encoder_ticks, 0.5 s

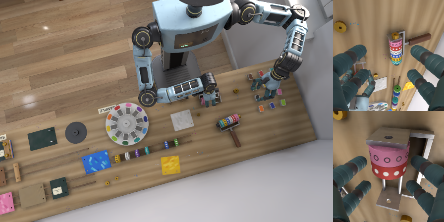R joints 58 16 -80 113 -136 94 96, 388 47 39, 29 14 -95, -95 14 -27, 54, tips 19 -35 131, 19 36 131, -19 32 131, -19 -32 130. L joints 41 74 -24 126 -93 86 42, 443 260 201, 33 -26 -91, 94 1 35, 54, tips 19 35 131, 19 -35 131, -19 -35 131, -19 35 131. Torso joints 673. Base. Camera 515 -253 1164, -12 4 -99, 27 96 0
2705,2231,1140,3331,504,3112,3135,54,19,-35,131,19,36,131,-19,32,131,-19,-32,130,2509,2891,1771,3486,992,3026,2528,54,19,35,131,19,-35,131,-19,-35,131,-19,35,131,673,0,0,2048

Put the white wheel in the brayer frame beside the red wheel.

2725,2230,1168,3356,536,3149,3140,54,19,-36,131,19,35,131,-19,35,132,-19,-35,131,2509,2892,1771,3486,992,3026,2528,54,19,36,130,19,-35,131,-19,-35,131,-19,35,131,673,0,0,2048
